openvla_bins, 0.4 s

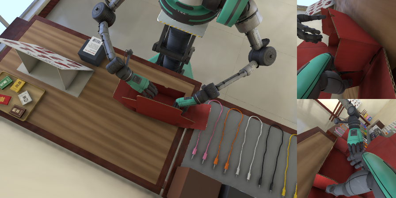R -19 -50 938, 13 39 91, 91 31 -27, 83, tips 40 10 125, 22 110 122, 4 105 126, -13 101 121, -27 97 106. L 153 87 959, -28 85 44, 94 34 -6, 0, tips 15 -40 124, 22 -52 126, 4 -52 125, -13 -52 121, -28 -49 109. Base. Camera 975, 3 -33 -94

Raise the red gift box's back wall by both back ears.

128 128 128 128 128 128 73 120 180 94 130 143 114 129 152 114 125 155 112 120 144 114 128 128 128 128 128 128 0 128 128 128 128 129 127 128 128 128 128 128 128 129 128 127 128 128 128
